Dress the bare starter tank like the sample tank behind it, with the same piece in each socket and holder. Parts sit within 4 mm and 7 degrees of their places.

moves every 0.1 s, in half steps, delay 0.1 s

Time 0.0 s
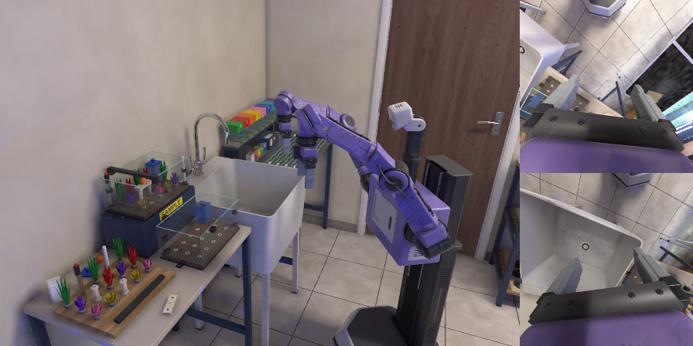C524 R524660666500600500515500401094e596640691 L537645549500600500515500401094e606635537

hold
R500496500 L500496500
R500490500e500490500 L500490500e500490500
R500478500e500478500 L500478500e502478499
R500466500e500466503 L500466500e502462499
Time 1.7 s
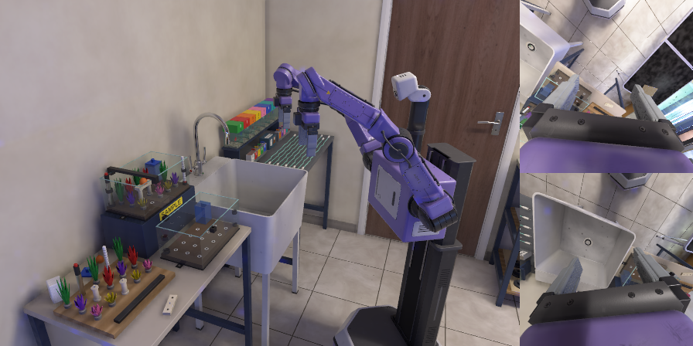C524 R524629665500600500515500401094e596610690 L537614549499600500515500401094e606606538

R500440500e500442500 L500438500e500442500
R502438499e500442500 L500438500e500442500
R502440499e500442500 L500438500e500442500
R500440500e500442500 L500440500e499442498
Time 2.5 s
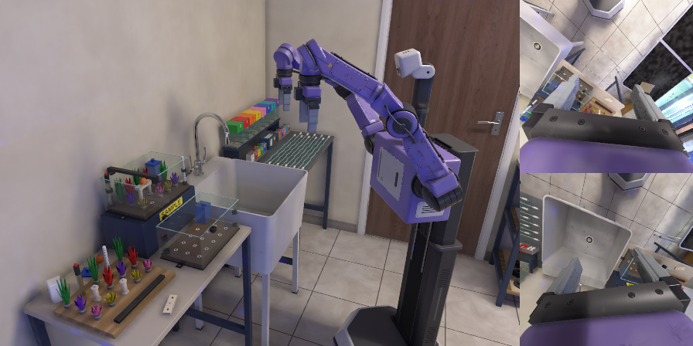C524 R524610665500600500515500401094e596593690 L537595549499600500515500401094e606588538

R500456500e502450509 L500454500e503442490
R500468500e500464507 L500468500e502456493
R500482500e501478504 L500480500e503474498
hold
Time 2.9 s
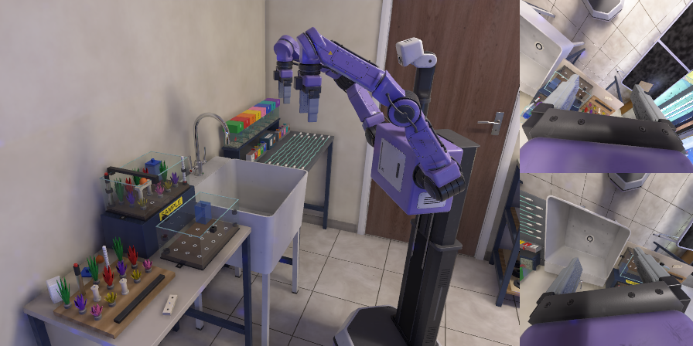C524 R524603665500600500515500401094e596583691 L537588549500600500515500401094e606578537

hold
hold
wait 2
B505500504
B513500510
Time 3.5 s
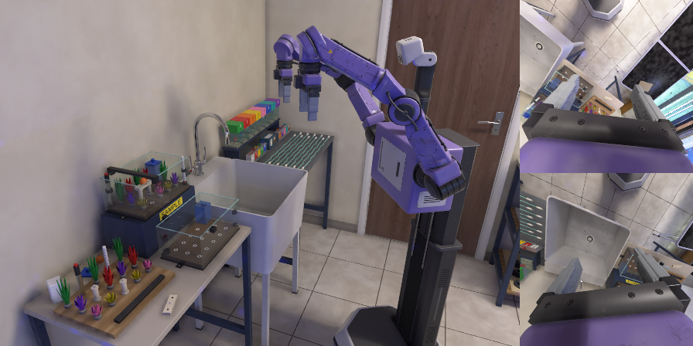C524 R524602665500600500515500401094e595583691 L537587549500600500515500401094e606577537

R496500498 B521500517
B528501523
B535501529
B542501532
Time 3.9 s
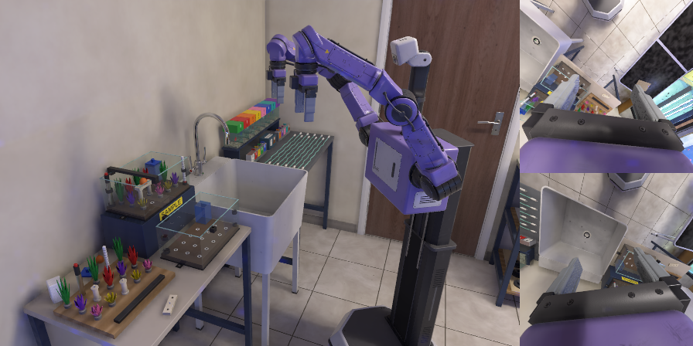C524 R514602659500600500520500402094e584583687 L532587543500600499519500402094e601577534

B548502537
R498500497 B554502543
B558502546
B563503548
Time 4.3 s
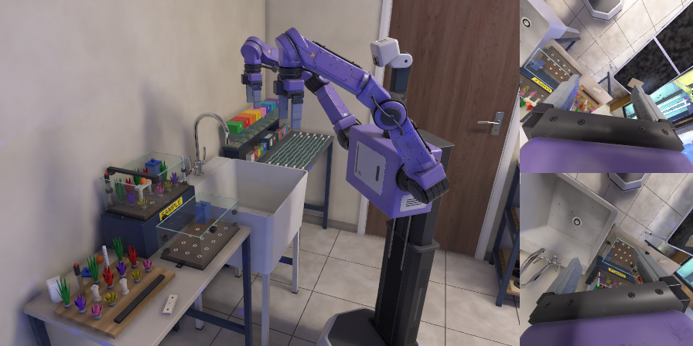C524 R488602638500600500531500405094e554583674 L519587525500600499530500405094e589577524

L498502494 B566503553
B569504554
B571504556
B572504556
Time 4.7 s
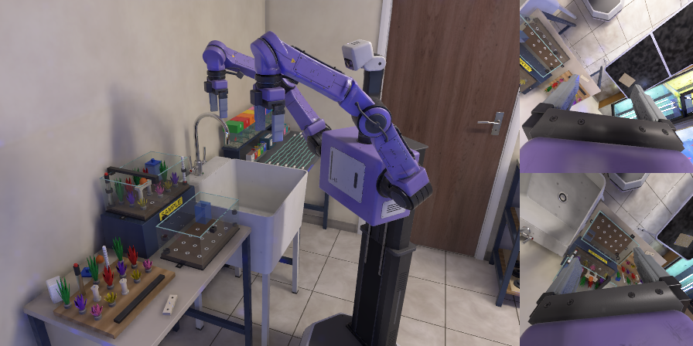C524 R455603605500600500545500411094e516583651 L504587498500600500544500410094e574577508

B572504555
B571504555
B569504554
B567503551
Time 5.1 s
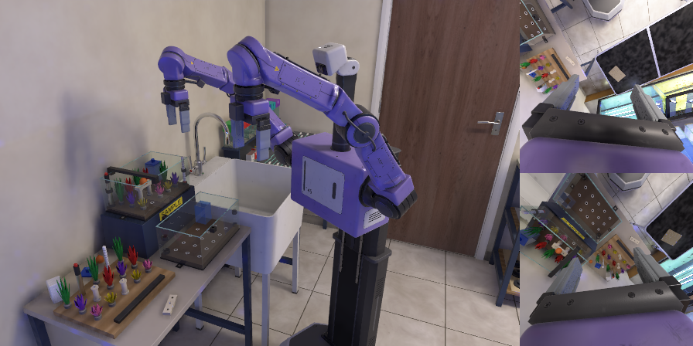C524 R424603558500600500561500421094e470583610 L492587462500600500561500421094e558577483

B564503549
B560503547
B554503543
B549502537
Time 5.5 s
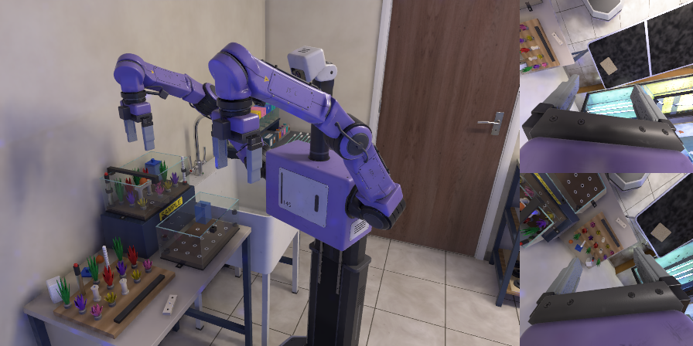C524 R406603517500600500573500431094e445583578 L487587433500600500572500431094e550577465

B543502532
B536502528
L502498506 B529501522
B522501515
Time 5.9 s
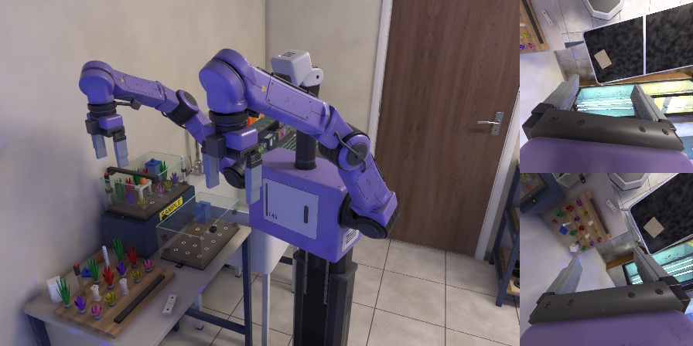C524 R398603489500600500579500439094e432583556 L487588414500600500579500438094e546577452

R503498508 B514501510
R502498509 B506501506
B502501500
L503496508 B500501495
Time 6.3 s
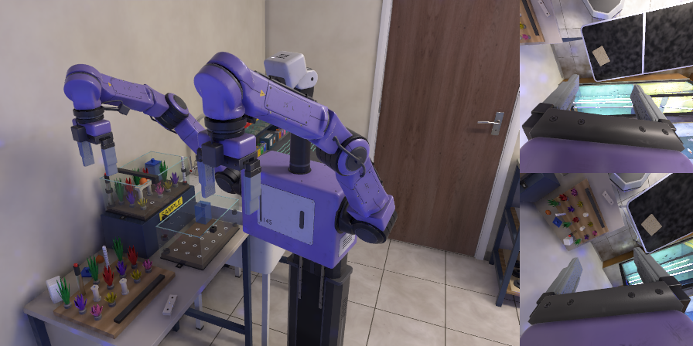C524 R395603482500600500580500440094e429583552 L486588408500600500580500440094e545577450

B500501488
B500501481
B501501475
R498500501 L496500501 B501501468
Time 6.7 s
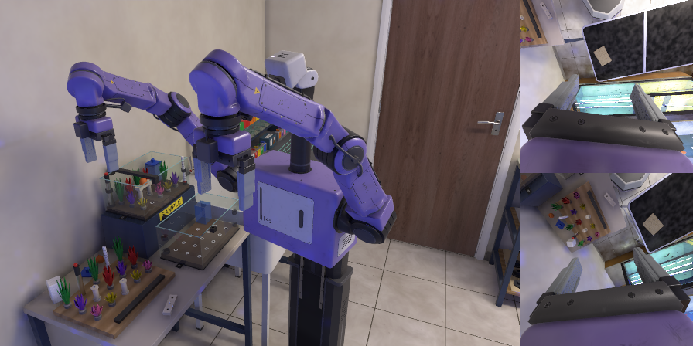C524 R394602489500600500577500437094e430583558 L481587411500600500577500436094e540577449

B501501461
R501498504 B501501455
B501501451
R500500503 B501501446
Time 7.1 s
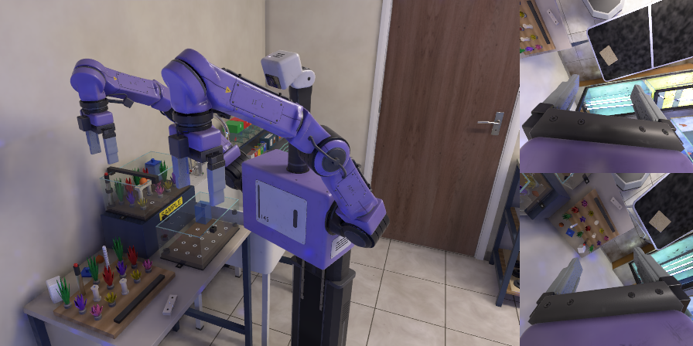C524 R391602504500600500571500429094e433583567 L469587417500600500570500429094e533578449

B501501441
L498500501 B502501436
B502501432
B502501427
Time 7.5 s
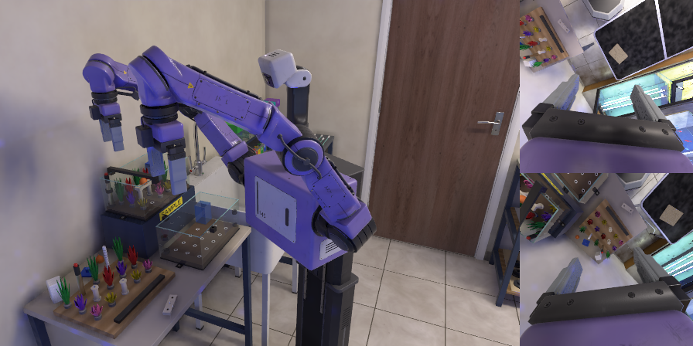C524 R389602533500600500555500417094e445583589 L449587433500600500555500416094e515578451

B502501424
R502500503 B503501422
B503501419
B502501416
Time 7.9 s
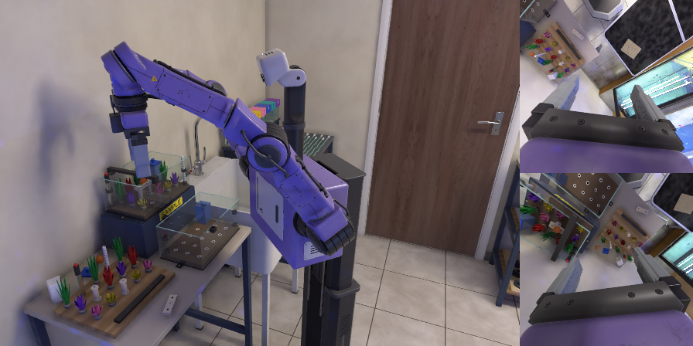C524 R394602566500600500535500406094e462583608 L429587455500600500534500406094e497578458

B502501415
B503501415
B503501414
B503501412
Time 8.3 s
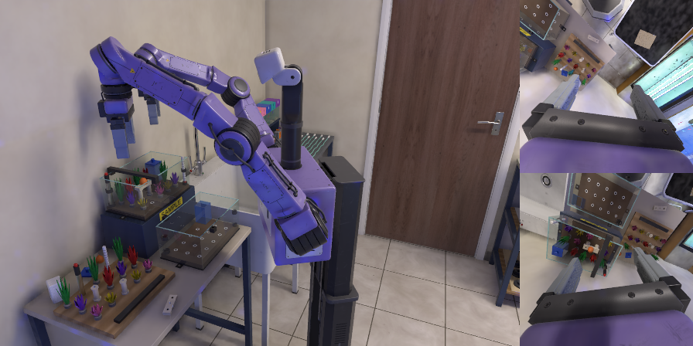C524 R408603601500600500510500401094e484583624 L414587484500600500509500400094e481578469

B503501413
B503501414
B503501416
B503501418
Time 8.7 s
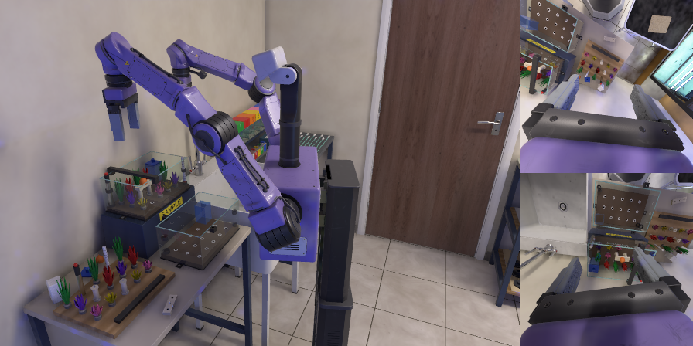C524 R428603627500600500487500401094e504583632 L407587512500600500487500401094e471578481

B503502420
B503502422
B503502426
B503502430
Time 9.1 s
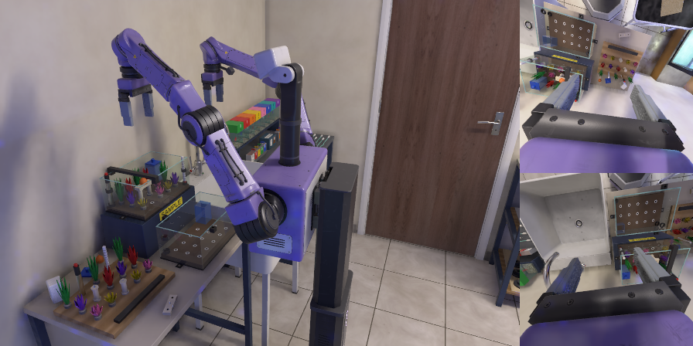C524 R455603649500600500464500407094e530583636 L407587542500600500463500407094e461578497

B503502434
R499498498 B503502438
B503502442
B502502447
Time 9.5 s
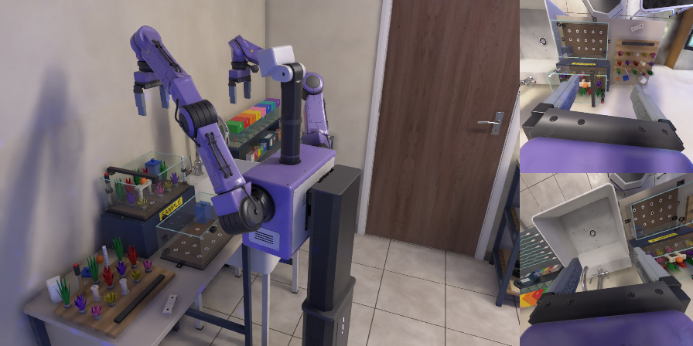C524 R480602663500600500446500416094e551583635 L413587568500600500446500416094e457578513

L499500498 B501502453
L500500497 B501502460
B502502466
R498500497 B502502471
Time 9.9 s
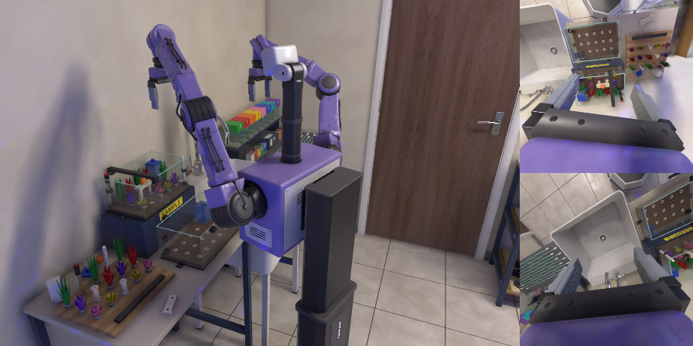C524 R500602669500600500435500424094e566583631 L420587585500600500434499425094e455578524

L496500498 B501502476
B500502483
R497500500 B500502490
L500500497
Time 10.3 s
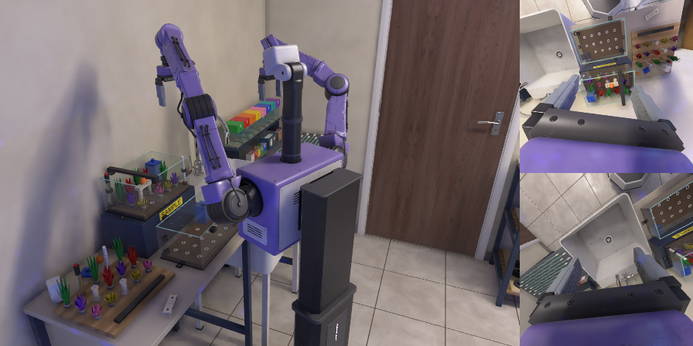C524 R510603672500600500429500429094e573583629 L424587593500600500429500430094e455578530

R496498498 L498500497
hold
hold
hold
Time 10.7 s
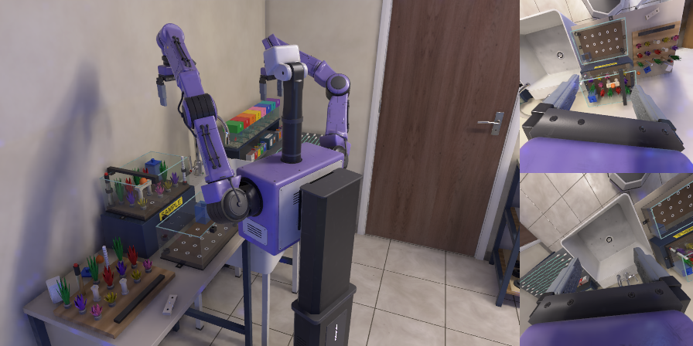C524 R511602672500600500429500430094e574583629 L424587593500600500428500430094e455577530

hold
hold
hold
hold
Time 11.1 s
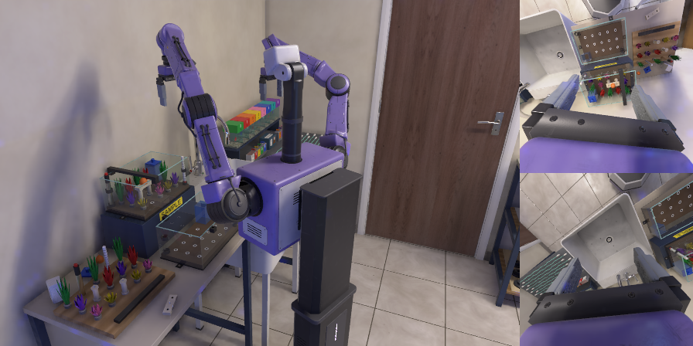C524 R511602672500600500429500430094e573583629 L424587594500600500428500430094e455577530

L494526489500498500500 B500500500
L489554478500496500495
L478586464500494500500
L471606455501494502497
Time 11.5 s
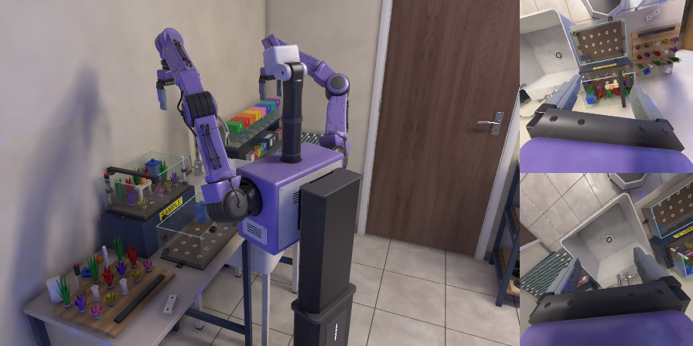C524 R511602672500600500429500430094e573583629 L423594591500600499430500429089e456573522

L467618447501492502500
L468624444501492502497
L468626444500490500500e494486432
L469626446500490500496e486494438
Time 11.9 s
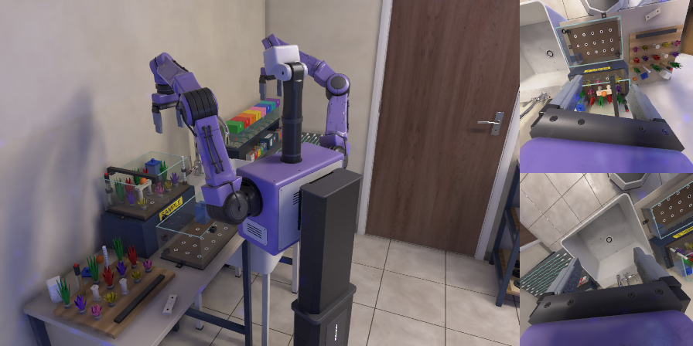C524 R511602672500600500429500430094e573583629 L418612583500600500433500426083e458570512

L469624443500490500500e468502439
L468622441500490500497e457508440
L467620440500490500500e451512442
L466620438500490500496e454514449
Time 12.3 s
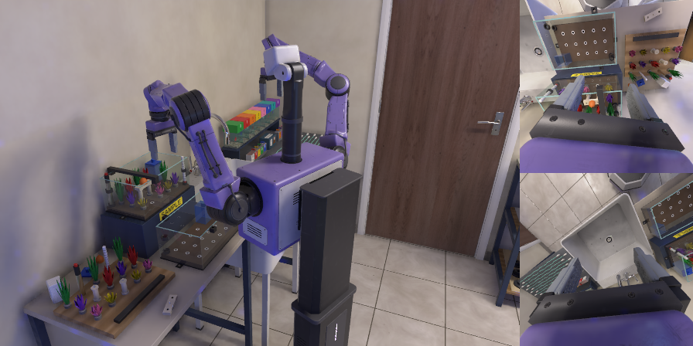C524 R511602672500600500429500430094e573583629 L413633574500600500437500422076e453569502

L466620438500490500500e461514459
L466618435500488500496e467514467
L465616434500488500500e468516471
L462614431500488500495
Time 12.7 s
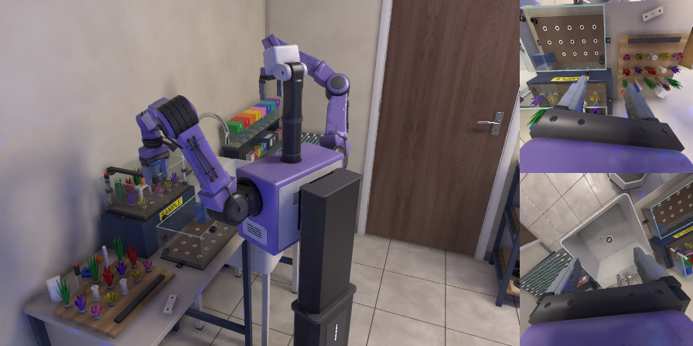C524 R511602672500600500429500430094e573583629 L406655562500600500443500418068e445572493

L461612429500488500500
L459612426500488500496
L458610424500488500500
L458608421498488501495e459526486
